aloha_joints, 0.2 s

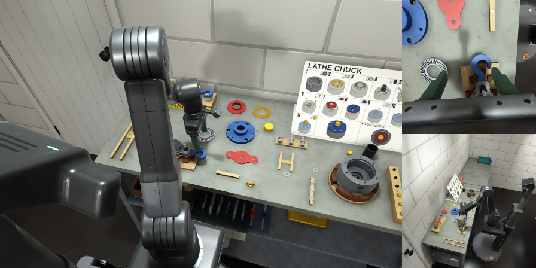R joints -17 30 105 -7 47 -67, 457 32 113, 0 -10 -99, -100 2 0, 80. Torso joints 502. Base. Camera -204 -214 921, 63 23 -75, 28 -96 -7
[-0.296, 0.524, 1.836, -0.130, 0.818, -1.162, 0.73, 0.502, 0.000, 0.000, 0.000]

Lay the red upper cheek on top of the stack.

[-0.146, 0.544, 1.824, -0.091, 0.787, -1.329, 0.73, 0.502, 0.000, 0.000, 0.000]
